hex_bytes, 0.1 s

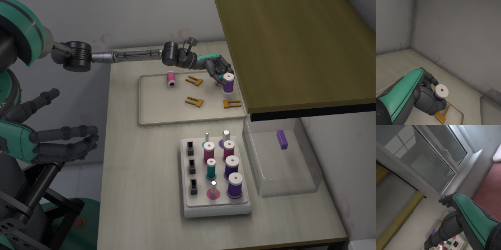R -207 440 466, 72 16 67, 67 10 -74, 96, tips 15 -12 123, 21 106 124, 4 106 125, -13 107 122, -28 104 102. L 117 855 1063, 66 58 -48, -59 0 -81, 20, tips 15 -21 124, 15 -69 125, 6 -44 68, -10 -40 60, -21 -39 54. Base. Camera 946, -2 71 70, 100 3 0

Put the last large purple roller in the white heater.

8008008008008008000008008008008008008008008008008008008008008008008B88CF81A7D4800820F278008008008008008008018007EA8017F57F07FC7F47F4800800800
